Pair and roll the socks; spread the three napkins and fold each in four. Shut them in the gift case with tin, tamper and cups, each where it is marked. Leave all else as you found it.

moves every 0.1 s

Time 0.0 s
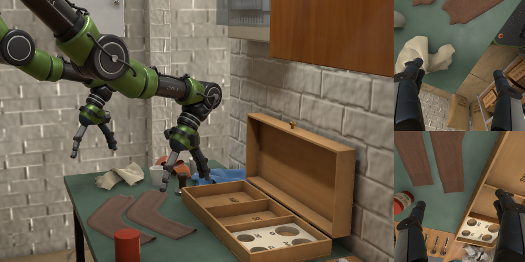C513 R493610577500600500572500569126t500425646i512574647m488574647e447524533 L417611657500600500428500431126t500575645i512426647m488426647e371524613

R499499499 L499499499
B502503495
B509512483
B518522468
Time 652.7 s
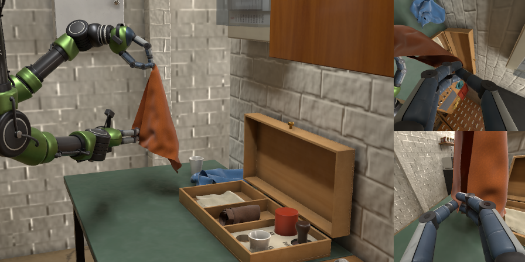C513 R453594643562509578579499438000t500495645i512502647m488501647e396562514 L466539646578562488561421490000t500501644i512496647m488498645e350562612

R503498488496502498500 L498500507502500499500
R505496485495502497500 L498500510503501499500
R506495482494503496500 L498501513504501499500
R508494479493503495500 L498503515505501500500
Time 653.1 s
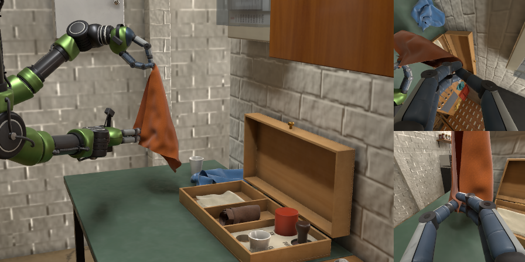C513 R454593638564512576577493437000t500495645i512502647m488501647e394562510 L466539649578561489560421487000t500501644i512496647m488498645e352562613

R510493476491504494500 L497505517505501500500
R511491475490504494500 L497506517506501500500
R511490475489504494500 L496507517507501499500
R512488476489504493500 L496509516508501499500
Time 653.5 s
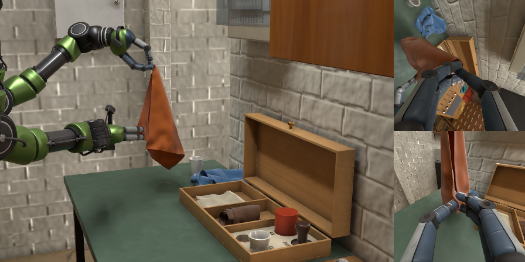C513 R458590630567515572574481435000t500495645i512502647m488501647e391562505 L465541655578562492560422481000t500501644i512496647m488498645e353562614

R512488476488505493500 L496510515509501499500
R512486477487505493500 L496511513509502500500
R512485478486505492500 L497512511510502500500
R513484480486505492500 L497514508511502500500
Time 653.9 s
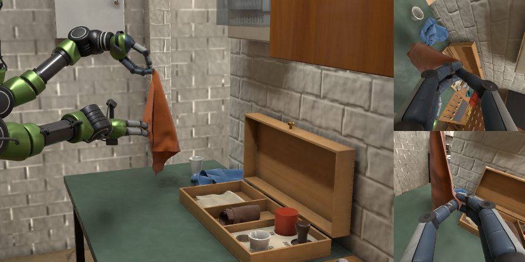C513 R462586622572520566568465436000t500495645i512502647m488501647e388561501 L464545660578562497559424472000t500501644i512496647m488498645e354562614

R513483481485506492500 L497515505511502499500
R514482483485506492500 L496518503511502499500
R514480485486506492500 L495519502512502500500
R515479487486505492500 L495521501512502500500
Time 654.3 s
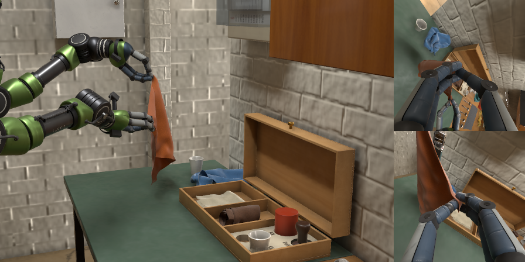C513 R467581616578523558561449439000t500495645i512501647m488501647e388561501 L463551662579561503558428461000t500501644i512496647m488498645e352562611

R516478488486505493500t500523486 L495523501513502500500
R516477489486505493500 L495524500513502500500
R516476491486505493500 L494524500513502500500
R515476493486505493500 L494524499513502501500
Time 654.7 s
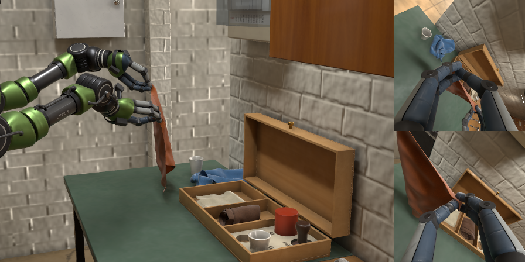C513 R473573613583525550553434446000t500495645i512501647m488501647e390562504 L462559663579560511557435449000t500501644i512496647m488498645e348562608

R515476494486505494500 L494524498513503501500
R515475496486505494500 L494525498513503501500
R514475497486505494500 L494524497514503501500
R513474500486504494500 L494523496515502501500
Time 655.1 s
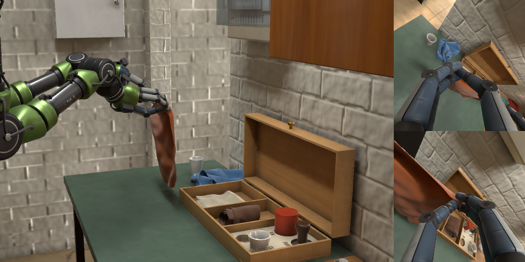C513 R478565611587527541545423455000t500495645i512501647m488501647e394562510 L460568663579559517555444438000t500501644i512496647m488498645e345561605

R512473502486504494500 L495522494515502501500
R511473504486505494500 L496521490515502501500
R510473505486505494500 L497521486516502502500
R509474505486505494500 L498520481516502502500
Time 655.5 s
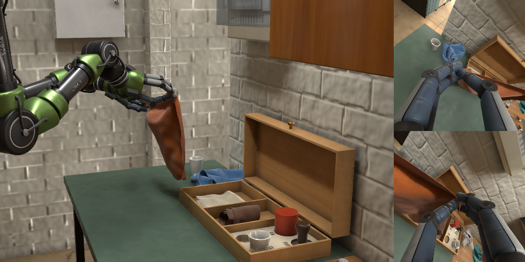C513 R483557612591527532537413467000t500495645i512501647m488501647e400562520 L459576660578556526555457428000t500501644i512497647m488498645e340560602

R509475506487504495500 L500518478515502502500
R509476505487504495500 L501517476514502502500
R508477506488504495500 L502515475514502502500
R507478505489504496500 L502514474513502502500
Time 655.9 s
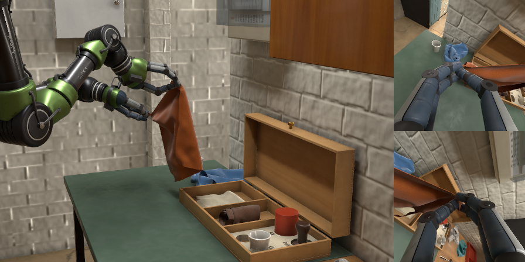C513 R486549614594525524531407479000t500495645i512501647m488501647e404560530 L460582653578553534554472421000t500501644i512497646m488498645e334558602

R507479505490503496500 L503513473513502502500
R506479505490503496500 L504512472512502502500
R505480506490503496500 L506510472511502502500
R505481507490503497500 L508507472511501502500
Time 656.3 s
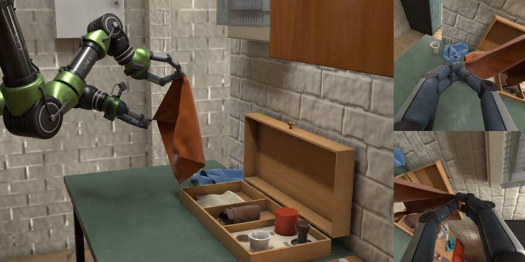C513 R488542616596524518526404489000t500495645i512501647m488501647e408558539 L461586644577550540553485416000t500501644i512497646m488498645e328557606

R505482507491503497500 L509506472510501502500
R504483506492503497500 L509504474509501502500
R502486505493503497500 L508503477508501502500
R501489504494502498500 L507502480506501501500
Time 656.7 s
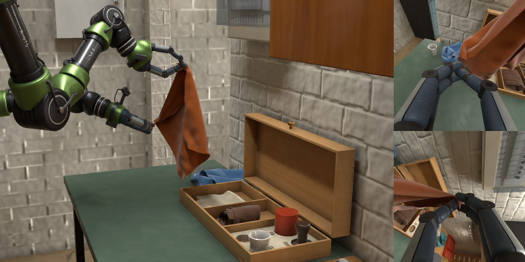C513 R490536619597522512522403498000t500495645i512501647m488501647e411555546 L464588636576547545552496415000t500500643i512498646m488498645e327557612

R500492503 L507501483504501501500
R500494502498501499500 L506500487
R500496501 L504500490
R500497500499500499500 L502500494501500500500
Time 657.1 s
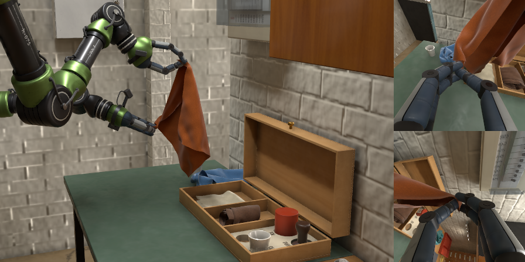C513 R490534620597521510521402502000t500495645i512501647m488501647e411554549 L467588631576546546552500414000t500500643i512498646m488498645e329558615

R499498500
hold
L499499498
hold
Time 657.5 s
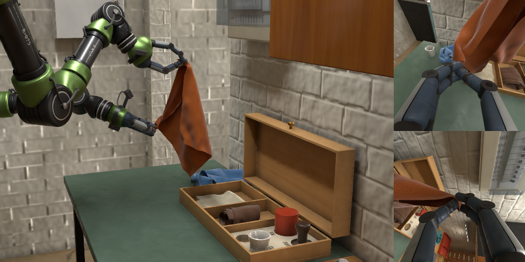C513 R490534620597521510521402502000t500495645i512501647m488501647e411554549 L467588631576545546552500414000t500500643i512498646m488498645e329558615

hold
hold
hold
hold
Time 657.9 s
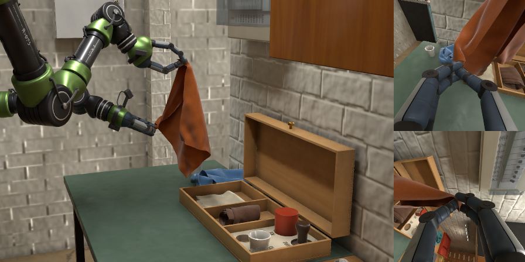C513 R490534620597521510521402502000t500495645i512501647m488501647e411554549 L467588631576545546552500414000t500500643i512498646m488498645e329558615

R499499498
R499499497
hold
hold
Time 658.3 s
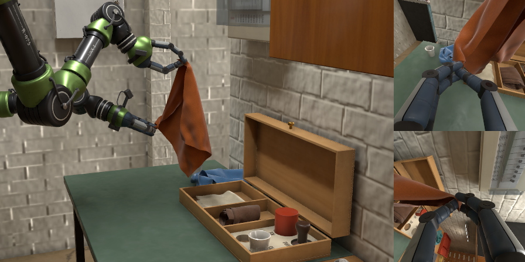C513 R490534620597521511521402502000t500495645i512501647m488501647e411554549 L467588631576545546552500414000t500500643i512498646m488498645e329558615

hold
hold
L500500498
L500501497t500486491i500512493m500510494
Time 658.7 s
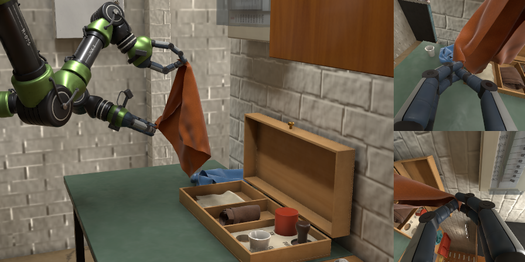C513 R490534620597521510521402502000t500495645i512501647m488501647e411554549 L467588631576545546552500414000t500500643i512498646m488498645e329558615

L500501496t500504498i500496498m500495499
L499501495t500515501i500484500m500483501
L498500494t500521502i500478501
L497500493t500524503i500478501m500484502
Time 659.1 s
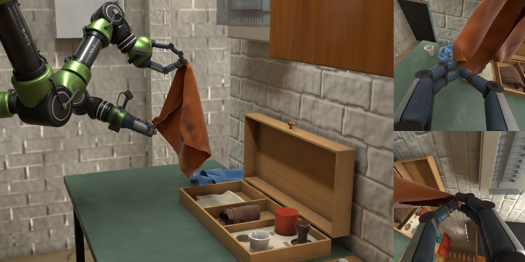C513 R490534620597521510521402502000t500495645i512501647m488501647e411554549 L467589629576546546552500414008t500512644i512486646m488487646e329558616

L495498491t500515502i500488501m500489501
L492498489t500506501i500496500
L489497487i500501500
L487497486
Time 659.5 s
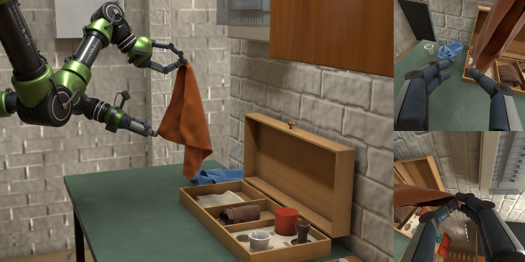C513 R490534620597521510521402502000t500495645i512501647m488501647e411554549 L465588626576546546552500414033t500526646i512475646m488476647e327557618

L486496486
L485497486
L486497488
L488497489
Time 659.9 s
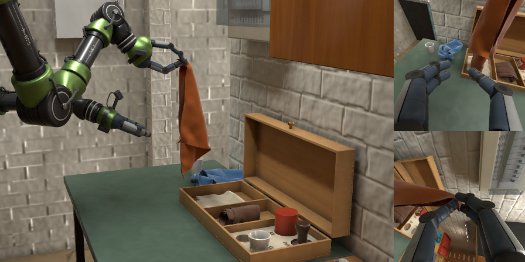C513 R490534620597521510521402502000t500495645i512501647m488501647e411554549 L460587622576546546552500414032t500525646i512476646m488476647e323556620

L490497491
L492498493
hold
hold
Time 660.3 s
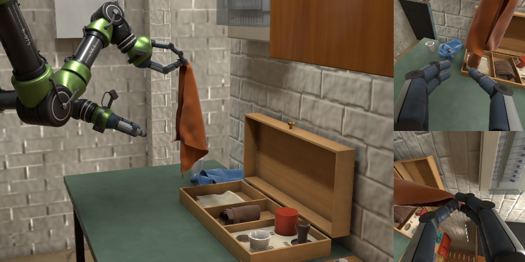C513 R490534620597521510521402502000t500495645i512501647m488501647e411554549 L457587620576545546552500414032t500525646i512476646m488476647e321555623

hold
hold
hold
hold
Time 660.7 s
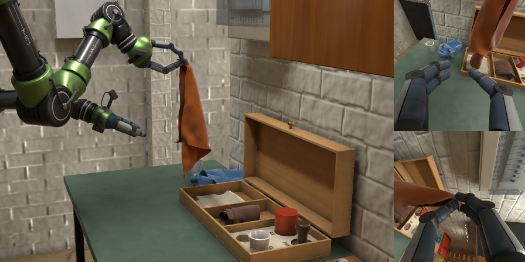C513 R490534620597521510521402502000t500495645i512501647m488501647e411554549 L457587620576545546552500414032t500525646i512476646m488476647e321555623

hold
hold
hold
hold
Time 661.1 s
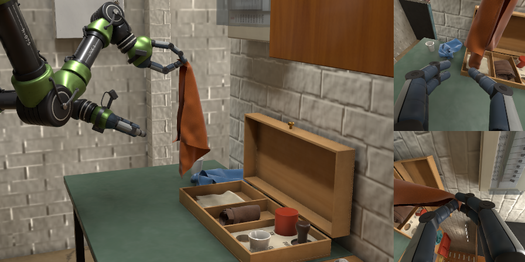C513 R490534620597521510521402502000t500495645i512501647m488501647e411554549 L457587620576545546552500414032t500525646i512476646m488476647e321555623

hold
hold
hold
hold
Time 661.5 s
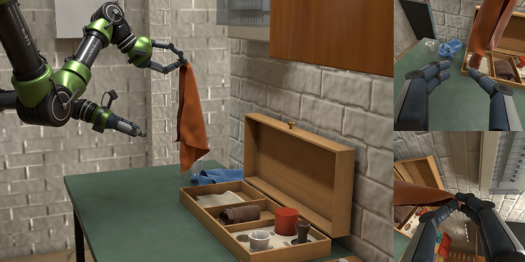C513 R490534620597521510521402502000t500495645i512501647m488501647e411554549 L457587620576545546552500414032t500525646i512476646m488476647e321555623

hold
hold
hold
hold
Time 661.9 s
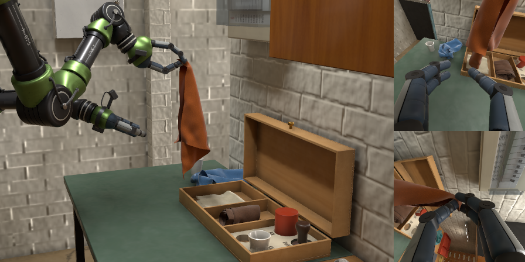C513 R490534620597521510521402502000t500495645i512501647m488501647e411554549 L457587620576545546552500414032t500525646i512476646m488476647e321555623

hold
hold
hold
hold
hold
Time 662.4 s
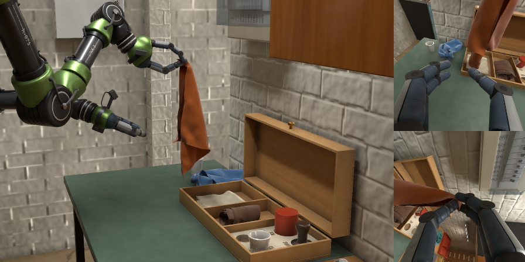C513 R490534620597521510521402502000t500495645i512501647m488501647e411554549 L457587620576545546552500414032t500525646i512476646m488476647e321555623

hold
hold
hold
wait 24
L501500498
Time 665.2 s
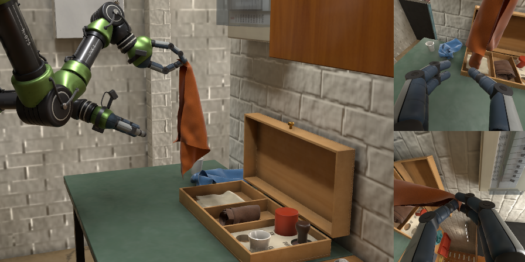C513 R490534620597521510521402502000t500495645i512501647m488501647e411554549 L457587620576545546552500414032t500525646i512476646m488476647e321555623

L503500497502499500500
L507500495503498501500
L510500493505497501500
L514500492506496501500
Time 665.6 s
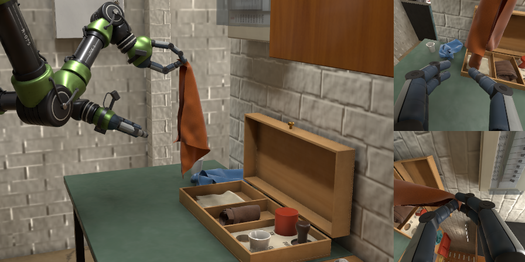C513 R490534620597521510521402502000t500495645i512501647m488501647e411554549 L459587619575545549553503415032t500525646i512476646m488476647e324556624

L517500491507495501500
L519500491507494501500
L519501490508494502500
L519501490508494502500
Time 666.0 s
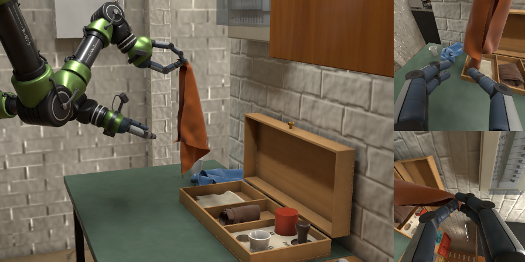C513 R490534620597521510521402502000t500495645i512501647m488501647e411554549 L465588616571541557558511419032t500525646i512476646m488476647e333559624

L519500490508495501500
R499499499 L519500490508495501500
L519500490508494501500
L519500490508494501500
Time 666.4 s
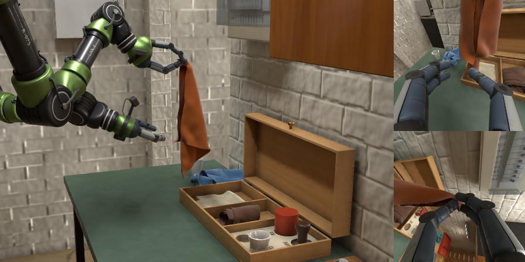C513 R490534620597521510521402502000t500495645i512501647m488501647e411554549 L472588614566536565563519425032t500525646i512476646m488476647e344561622

L519501490507494501500
L517501491507495501500
L514501492506496501500
L511500494505497501500
